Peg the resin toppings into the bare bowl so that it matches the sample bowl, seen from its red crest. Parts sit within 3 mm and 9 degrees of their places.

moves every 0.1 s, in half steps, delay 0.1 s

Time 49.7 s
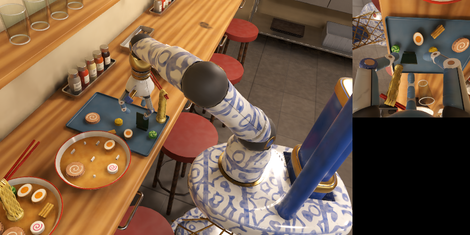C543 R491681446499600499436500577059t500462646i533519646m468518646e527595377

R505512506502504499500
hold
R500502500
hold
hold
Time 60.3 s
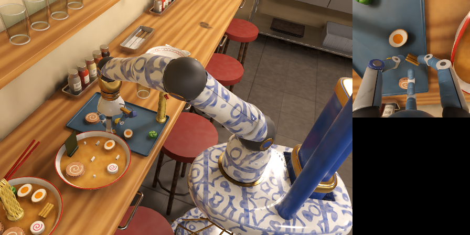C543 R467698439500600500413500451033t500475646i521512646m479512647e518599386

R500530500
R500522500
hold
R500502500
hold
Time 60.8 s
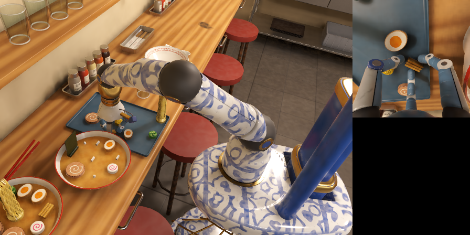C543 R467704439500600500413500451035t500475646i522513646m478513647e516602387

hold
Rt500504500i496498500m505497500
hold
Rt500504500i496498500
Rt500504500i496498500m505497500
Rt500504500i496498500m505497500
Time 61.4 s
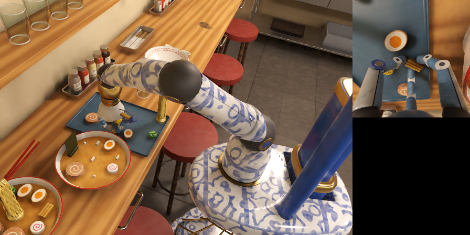C543 R467704439500600500413500451026t500479646i519511646m483510647e516602387

Rt500504500i496498500m505497500
Rt500501499i498499499m503498498
Rt500504498i494496497m507496496
Rt500507496i489494494m511494493
Rt500508497m512494494
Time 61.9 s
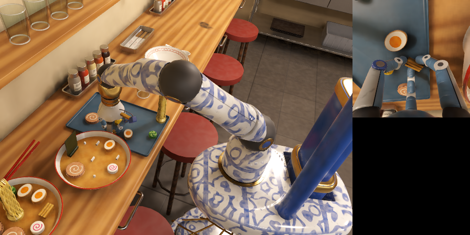C543 R467704439500600500413500451021t500481646i517509647m485508647e516602387

hold
Ri489495495m511495495
hold
hold
R500494500
R500486500
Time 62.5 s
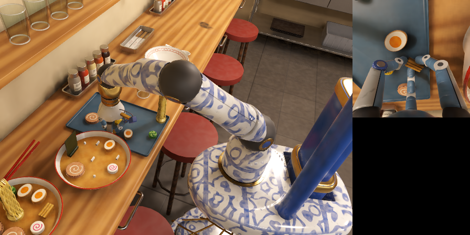C543 R467704439500600500413500451019t500482646i517509646m485508646e516602387

R500472500
R500456500
R500438500e521478494
R501424497e528474493
R506424481500490500500e538468490
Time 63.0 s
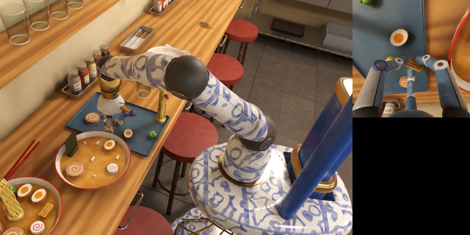C543 R467694439500600501413500451019t500482646i517509646m485508646e519598386

R514432460500478500500e548464485
R524452421499458498500e564458475
R533476387499440498500e577454471
R539492371499432498500e581458473
R538498374499434498500e573466481
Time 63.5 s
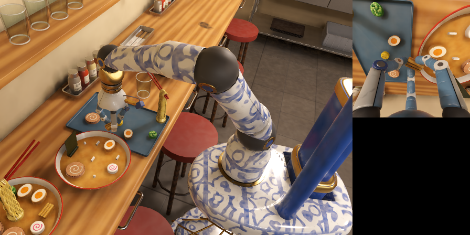C543 R472680423499600500430500428019t500482646i517509646m485508646e535587381

R529502405499450498500
R518504442499468498500
R507508474499484498500
R503512492
R500512500
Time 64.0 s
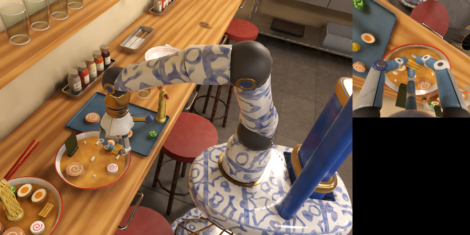C543 R478680402500600500464500407019t500482646i517509646m485508646e547581378

R500508500
Ri488496495m511496495
hold
hold
R499510503501500497500
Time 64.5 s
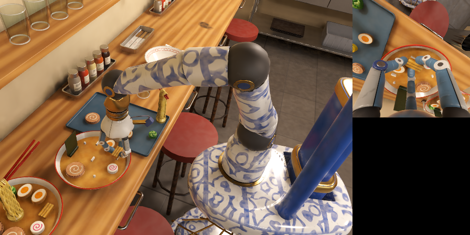C543 R478682402500600500464500407019t500482646i516509646m485508646e546582378

R500520504500500496500
R501518502
R502512499
R500510500
R498510501
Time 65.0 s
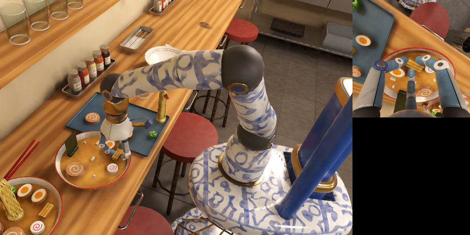C543 R478686402502600500464501407019t500482646i516510646m485508646e543584377

R500506500
hold
hold
hold
R500502500t500503499i494497498m506498498
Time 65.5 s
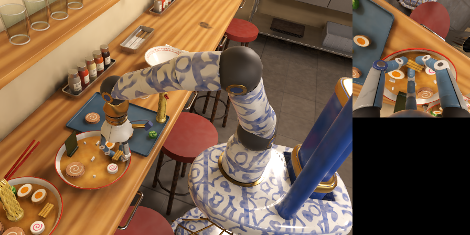C543 R478687402502600500464501407019t500482646i516510646m485508646e543584377

R500506500t500499500i499500500m501500500
Ri501500500m499500500
Rt500498500i501501500m499501500
Rt500498500i501501500m498501500
R500498500t500497500i502502500m498502500
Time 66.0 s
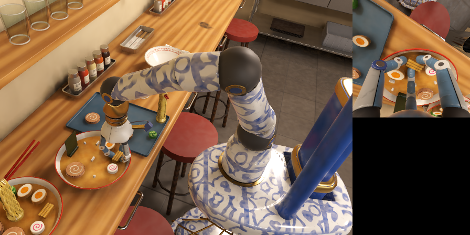C543 R478688402502600500464501407023t500480646i518510647m484509647e542584377

R500492500t500492500i507505499m490506499
R500486500t500490500i509505499m489507499
R501474502i507504500m491505500
R500460504e515492504
R502450517t500498500
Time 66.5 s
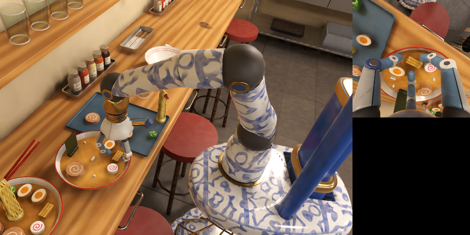C543 R478684402502600500464501407045t500470646i526515646m473515646e544583378

R503450538500502500500
R507468577500506500500
R509494612500508500500
R510526624501510502500e460510531
R511550622501510502500e444522528
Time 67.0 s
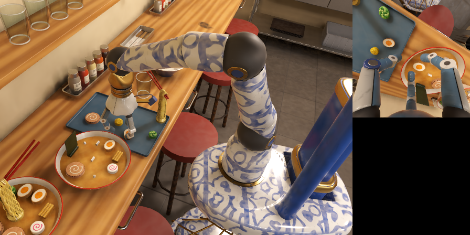C543 R480676421501600499460500408046t500469646i527516647m473516647e545580385

R508570592e440528523
R505578560503504501500e444528519
R503566528e460522509
R502548508e476516501
R500528500501500502500e488510499
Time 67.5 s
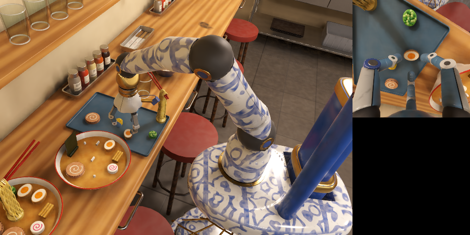C543 R482694439501600500456500410047t500469646i527516647m473516647e531587391

R501514497e495506498
R502506499
R500504500
hold
hold
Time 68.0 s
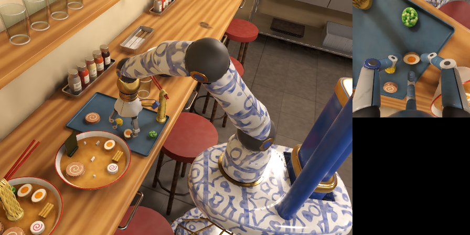C543 R482697438500600500456500410047t500469646i527516647m473516647e529589390

hold
R500514500
R499528498
R500528500
R500520500
R500510500
